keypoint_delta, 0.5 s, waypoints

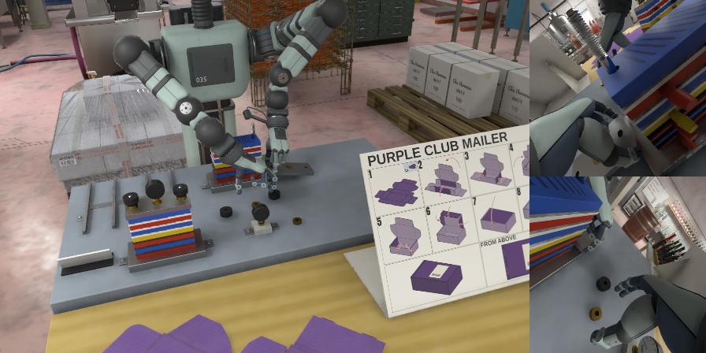R -52 595 984, 0 100 0, 99 0 15, 68, tips 13 -1 104, 20 80 105, 5 80 105, -8 34 55. L -10 615 1132, -24 97 -7, -30 0 96, 36, tips 12 -5 105, 14 -70 105, 5 -37 53, -9 -36 47. Base. Camera 648, -2 49 87, 100 4 0

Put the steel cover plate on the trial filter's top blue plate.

R499500500506500501497500499t500500500i500500500m500500500r500500500 L500503500503499485495499515t504465493i503532492m500500500r500500500 B500500500
